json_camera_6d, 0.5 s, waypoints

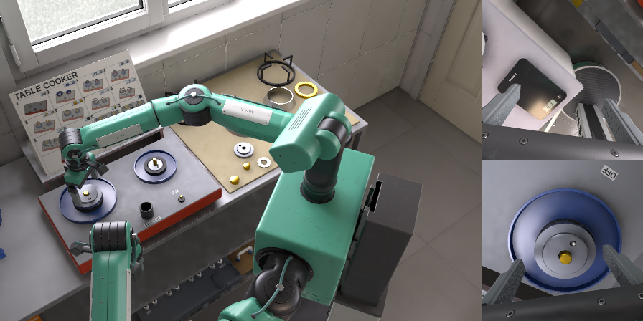R -488 90 1631, -3 66 75, -25 72 -64, 105. L -268 297 1204, -3 66 75, 36 -69 63, 110. Base. Camera 1428, 3 -66 -75
{"right": {"position": [-0.488, 0.090, 1.631], "rotation": [0.966, 0.214, -0.142, -0.254, 0.724, -0.641], "gripper": 0.105}, "left": {"position": [-0.268, 0.297, 1.204], "rotation": [-0.933, -0.287, 0.218, 0.359, -0.692, 0.626], "gripper": 0.110}, "base": [0.000, 0.000, 0.000]}

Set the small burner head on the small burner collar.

{"right": {"position": [-0.409, 0.039, 1.642], "rotation": [0.967, 0.212, -0.143, -0.254, 0.723, -0.642], "gripper": 0.090}, "left": {"position": [-0.267, 0.296, 1.204], "rotation": [-0.933, -0.287, 0.218, 0.359, -0.691, 0.627], "gripper": 0.110}, "base": [0.000, 0.000, 0.000]}
